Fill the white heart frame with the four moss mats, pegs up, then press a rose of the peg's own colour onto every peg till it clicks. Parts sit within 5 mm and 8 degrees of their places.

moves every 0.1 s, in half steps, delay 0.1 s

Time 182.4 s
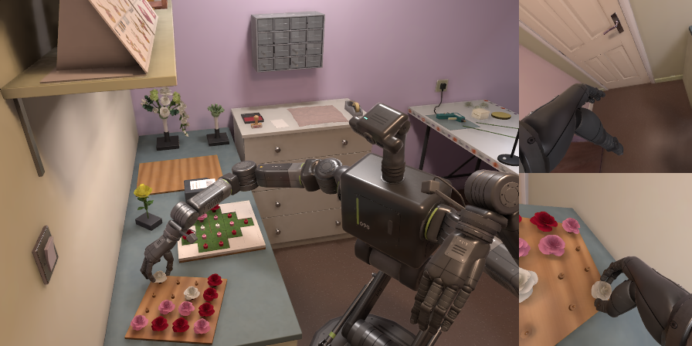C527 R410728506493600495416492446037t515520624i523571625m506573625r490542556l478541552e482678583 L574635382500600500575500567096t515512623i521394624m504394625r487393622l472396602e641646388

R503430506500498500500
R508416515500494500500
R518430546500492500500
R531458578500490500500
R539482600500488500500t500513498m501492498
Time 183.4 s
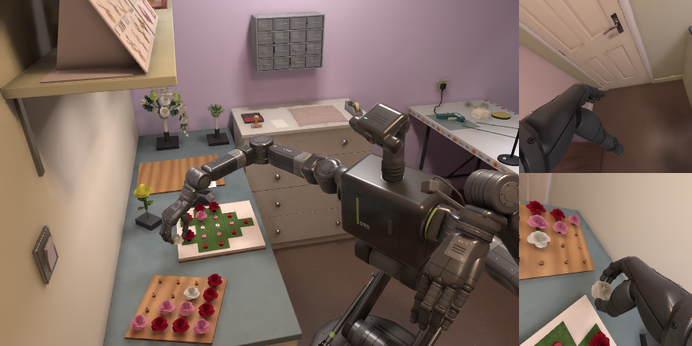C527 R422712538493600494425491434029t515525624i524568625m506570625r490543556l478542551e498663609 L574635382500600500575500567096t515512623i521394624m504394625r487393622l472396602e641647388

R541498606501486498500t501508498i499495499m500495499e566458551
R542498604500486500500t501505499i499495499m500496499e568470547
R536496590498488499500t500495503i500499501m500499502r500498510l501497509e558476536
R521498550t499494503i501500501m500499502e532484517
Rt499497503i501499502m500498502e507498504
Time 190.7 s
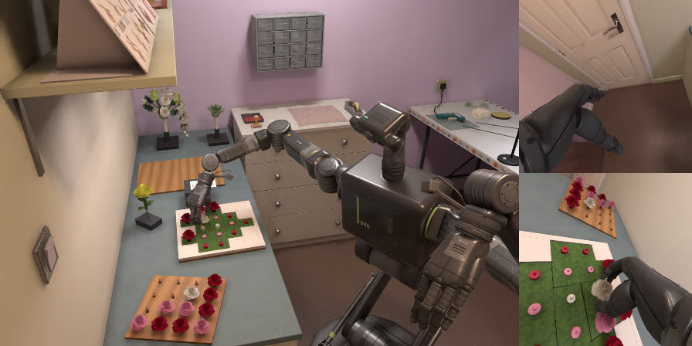C527 R437723578500600500453500412041t515518624i525574626m506574626r490542556l478541551e517654623 L574635383500600500575500567096t515512623i521394624m504394625r487393622l472396602e642646388

hold
R499504497
R497510494t503518496i498489497r500501500l500501500
R497516494
R499516497
R501518498
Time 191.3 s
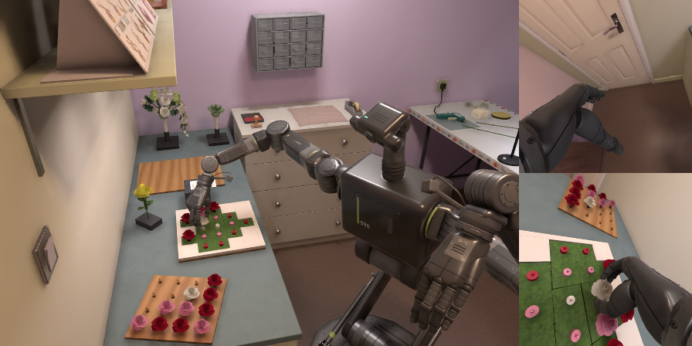C527 R437725578500600500453500412041t516517624i524573625m506574626r490543556l478542551e516654622 L574635383500600500575500567096t515512623i521394624m504394625r487393622l472396602e642646388

R503518499
R501512498
hold
hold
hold
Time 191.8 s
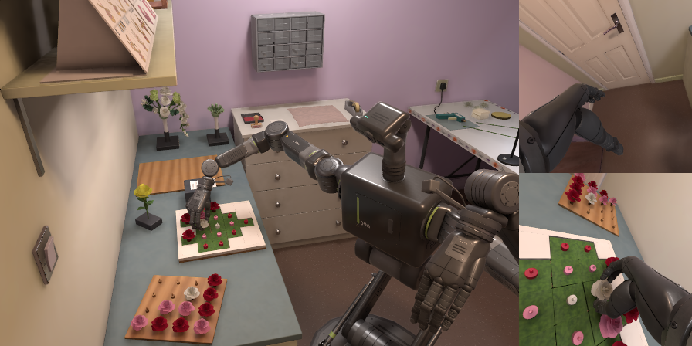C527 R437728577500600500453500412041t516517624i524573625m506573625r490543556l478542551e515655622 L575635383500600500575500567096t515512623i521394624m504394625r487393622l472396602e642646388

R503500499t501515498i499493499m500494498
R503496499t500505500i500498500m500498500
R502488501t500499500i500501500m500501500
R502482501t500499500i500501500m500501500
R501484498m500501500
hold
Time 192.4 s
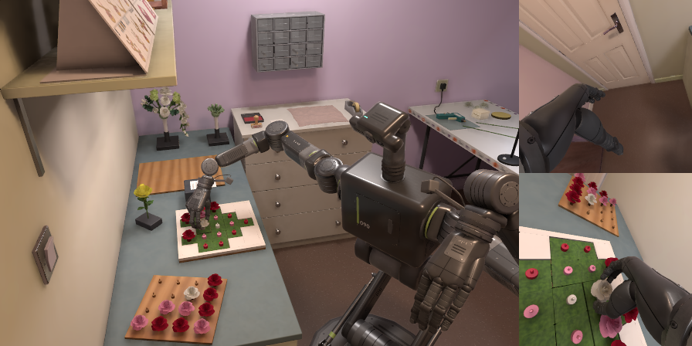C527 R437726578500600500453500412045t516515624i524574625m506575625r490543556l478542551e516654622 L574635383500600500575500567096t515512623i521394624m504394625r487393622l472396602e642646388

R501496498t500501500i500501500m500502500r500499502l500499501
Rt499504500i499497500m500497500r500497510l501497509
Rt499506500i499495500m500495500
hold
Rt499505500i500495500m500495500
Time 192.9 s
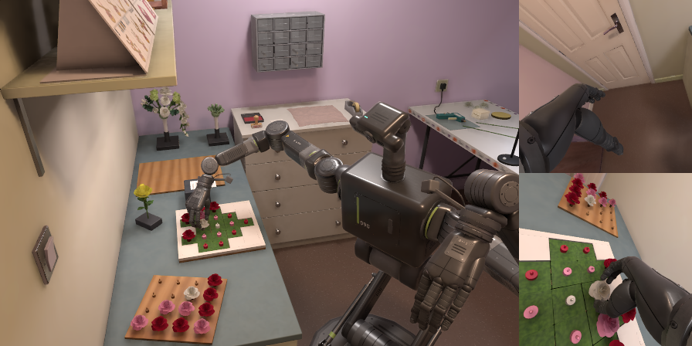C527 R437726578500600500453500412039t516518624i524572625m506573625r490540564l479539558e516654622 L574635383500600500575500567096t515512623i521394624m504394625r487393622l472396602e642646388

Rt500505499i500498499m500497499
Rt501517496i499492498m500492497r500501498l500500498
Rt502528492i499488497m500487495r500500497l501500497
Rt503531490i498486496m499485494r500500497
Rt503531490i498485496m499483493r500500497l501501497
Rr500500497
R501500498r500500497l500500498
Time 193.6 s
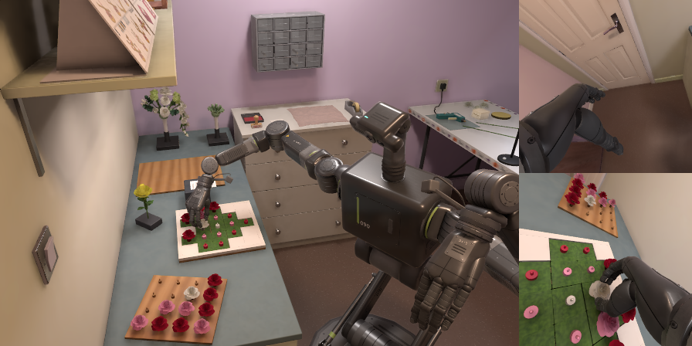C527 R437725578500600500453500412032t515522624i523568625m506571625r490540562l479539556e516654622 L574635383500600500575500567096t515512623i521394624m504394625r487393622l472396602e642646388

R501508498m500483494r500500497l500500498
R502518501
R502526501t503531490r500501497l500501498
R502534501
R500536500
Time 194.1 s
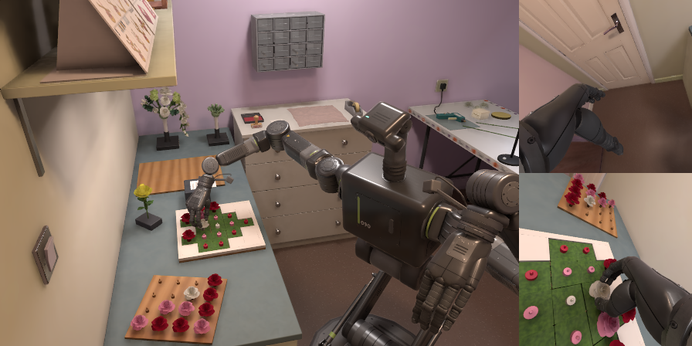C527 R437726577499600499452499412032t515522624i524568625m506570625r490540558l479540553e516654622 L575635382500600500575500567096t515512623i521394624m504394625r487393622l472396602e642646388

R502534501502498496500m500484495r499501499l500501499
hold
R502534501
Rr500501499l500501499
R502530501t502528492i498488497m500486496
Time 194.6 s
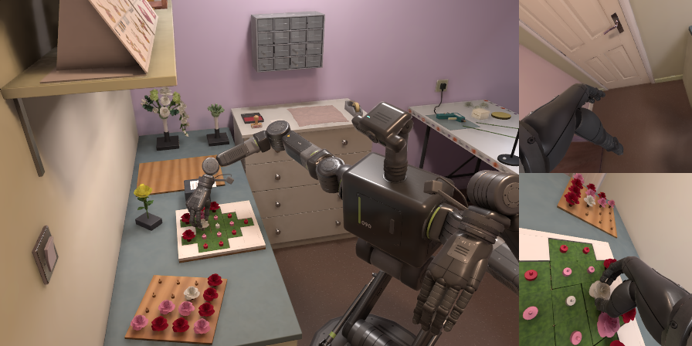C527 R437726577498600499452498412033t515521624i524568625m506570625r490542557l478541552e515655622 L575635382500600500575500567096t515512623i521394624m504394625r487393622l472396602e641646388

R502522501t502525493i499489497m500487496r500501499
R502514501t502523494i499490497m500488496
R502506501t502522495i499491498m500489497
R502498501t502521495
R500492500t501520496m501490497
R501488498t501518496
